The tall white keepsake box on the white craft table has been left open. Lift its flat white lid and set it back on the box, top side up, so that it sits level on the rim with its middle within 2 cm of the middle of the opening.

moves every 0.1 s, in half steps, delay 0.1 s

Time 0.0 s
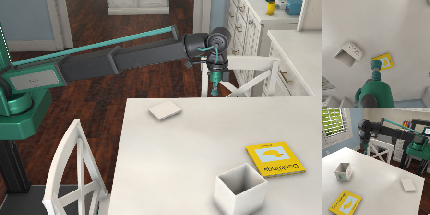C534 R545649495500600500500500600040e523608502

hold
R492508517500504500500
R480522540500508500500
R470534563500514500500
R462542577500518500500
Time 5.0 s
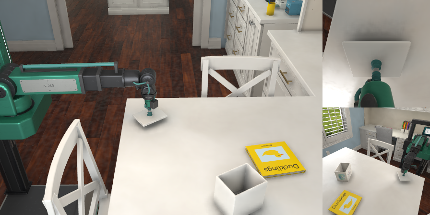C534 R487716561500600500566500575000e462669562

R540456440500502500500
R526472461
R510490486
hold
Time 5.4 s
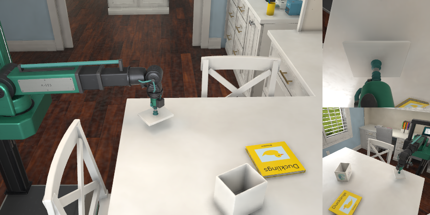C534 R493710552500600500567500574000e468663554

hold
R516492477
R533482450500502500500
R544476431
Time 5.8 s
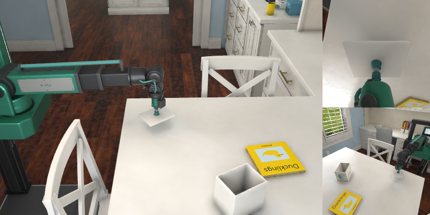C534 R496708547500600500567500574000e471662550

R550474424500502500500
R553474420
R556472417500502500500
R556472415
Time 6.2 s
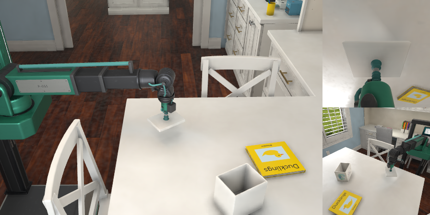C534 R507702529500600500568500573000e483657534

R554474416500502500500
R554474416498502500500
R553476418498504500500
R556476417
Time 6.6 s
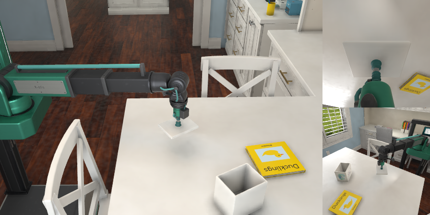C534 R517697513500600500569500572000e492653522

R556476417500502500500
R554476414
R554478416500502500500
R556480415
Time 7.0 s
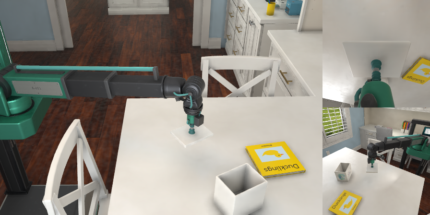C534 R531691493500600500571500571000e508647501

R556480415500502500500
R554482416
R556484417498502500500
R554488416498504500500
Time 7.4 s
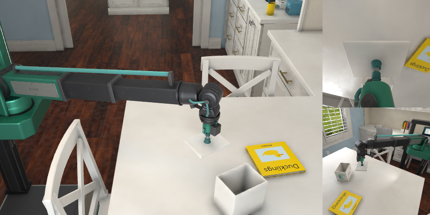C534 R543688474500600500572500570000e520643484

R556488415
R554492414500502500500
R556496415
R552500422500502500500
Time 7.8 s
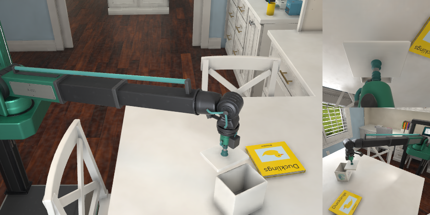C534 R555686455500600500573500568000e533641466

R547502425
R540504440
R529506456
R514504477
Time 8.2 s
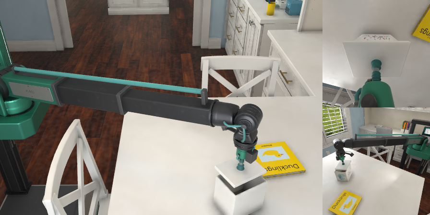C534 R564687442500600500573500568000e542642454

R504500493
hold
R500500502500502500500
R500500500
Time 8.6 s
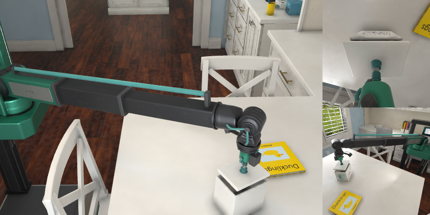C534 R564687441500600500574500567000e542642453

hold
R500500500
R496508499501500504500
R495518497504500507500
R497520497
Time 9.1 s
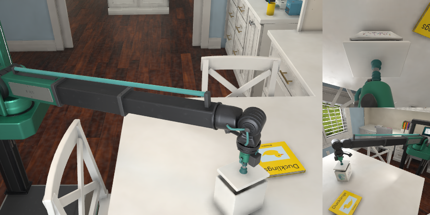C534 R564688441498600501574501567000e543644452

R500514500501500502500
R504508501
R506504499
R505506497497500495500
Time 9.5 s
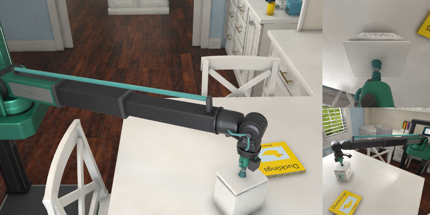C534 R564691441496600502574502567000e544646451

R502508499496500491500
R500506500
hold
hold
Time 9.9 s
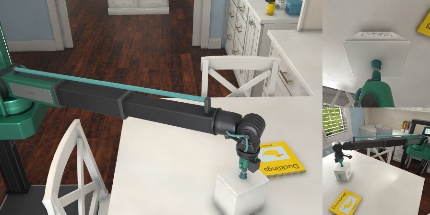C534 R564692440500600500574500567000e543647452

R500500500500500500530
R500498500
R500484500
R500464500
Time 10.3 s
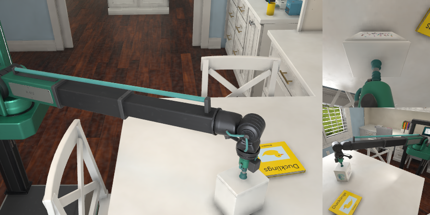C534 R564691440500600500574500567040e542646452

R500434500
R500414500
R500406500
R500418500
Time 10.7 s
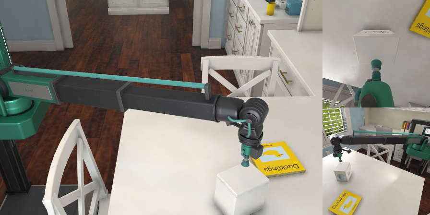C534 R564674440500600500574500567040e543630452

R500450500
hold
hold
R500500500
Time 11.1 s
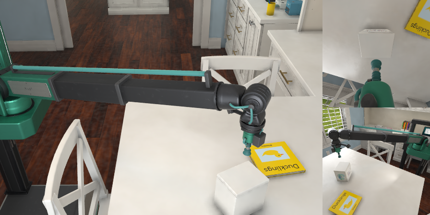C534 R564668440500600500574500567040e543625452

hold
hold
hold
hold
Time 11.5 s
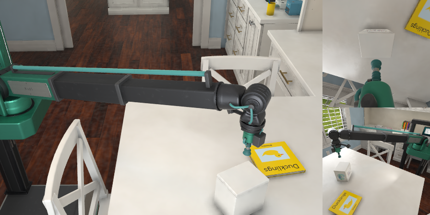C534 R564668440500600500574500567040e543625452

hold
hold
hold
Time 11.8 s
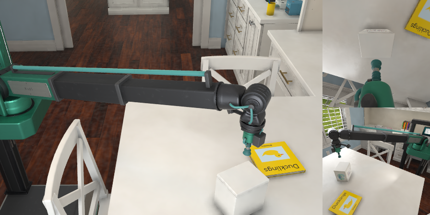C534 R564668440500600500574500567040e543625452

hold
hold
hold
hold
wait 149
done
